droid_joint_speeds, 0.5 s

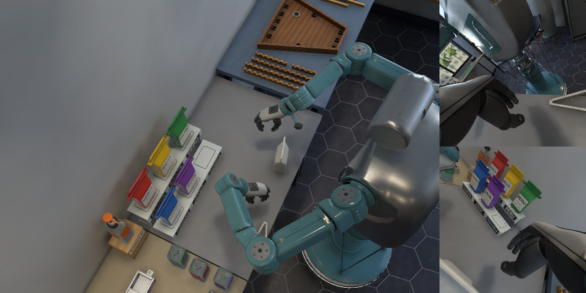R joints 90 9 -86 96 53 -69 60, 485 99 203, -1 6 -100, 84 55 3, 28, tips 15 26 124, 21 69 126, 5 68 125. L joints 70 74 -77 104 117 -82 -95, 346 328 117, -2 1 -100, 49 87 0, 24, tips 15 -27 125, 21 -66 125, 5 -66 125. Torso joints 314. Base. Camera 17 760 1641, 35 -30 -89, -74 -67 -6

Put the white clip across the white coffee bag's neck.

[0.00, 0.00, 0.00, 0.00, 0.00, 0.00, 0.00, 0.71, 0.000, 0.000, 0.000, 0.000, 0.000, 0.000, 0.000, 0.000, 0.000, -0.11, -0.01, -0.06, 0.13, -0.20, -0.22, -0.49, 0.74, 0.000, 0.000, 0.000, 0.000, 0.000, 0.000, 0.000, 0.000, 0.000, 0.000, 0.000, 0.000, 0.000]
